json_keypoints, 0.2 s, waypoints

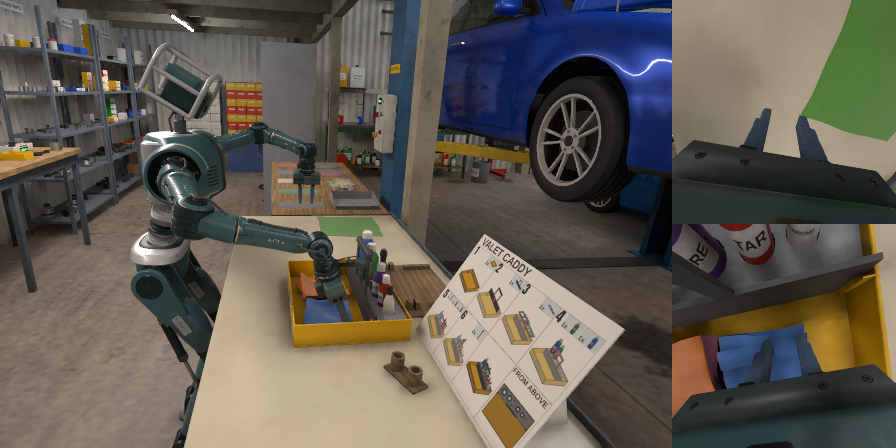R 503 -527 27, 34 0 -94, 0 -100 0, 32. L 471 202 141, -1 0 -100, 100 0 -1, 36. Base. Camera 306 -1448 588, 17 93 -31, 99 -16 4
{"right": {"points": [461.8, -527.1, 139.9, 502.9, -501.2, 27.2, 502.9, -552.8, 27.1]}, "left": {"points": [472.3, 202.5, 261.3, 499.3, 202.0, 141.0, 443.0, 202.0, 141.6]}, "base": [0.0, 0.0, 0.000]}

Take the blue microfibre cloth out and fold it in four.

{"right": {"points": [462.0, -527.0, 137.3, 503.0, -501.1, 24.6, 503.0, -552.7, 24.5]}, "left": {"points": [472.3, 202.6, 261.2, 499.2, 202.0, 140.9, 442.9, 202.0, 141.5]}, "base": [0.0, 0.2, 0.000]}
